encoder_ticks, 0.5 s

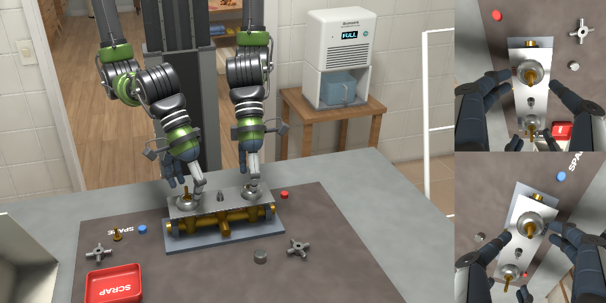R joints -15 12 101 8 -74 169, 576 -76 147, 0 0 -100, -89 -45 0, 57, tips 0 -38 145, 12 36 146, -12 37 147. L joints -18 12 101 -8 -74 -169, 576 72 147, -1 0 -100, 99 -11 -1, 58, tips 0 38 145, 12 -36 147, -12 -37 146. Torso joints 790. Base. Camera 1346 -131 693, -84 17 -51, 22 98 -4
1879,2185,3196,2135,1209,3966,57,0,-38,145,12,36,146,-12,37,147,1840,2187,3194,1961,1208,130,58,0,38,145,12,-36,147,-12,-37,146,790,0,0,2048

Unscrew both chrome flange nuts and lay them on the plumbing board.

1879,2168,3154,2134,1275,3969,57,0,-38,145,12,37,146,-12,37,147,1841,2168,3153,1964,1274,127,58,0,38,145,12,-37,147,-12,-37,146,790,0,0,2048
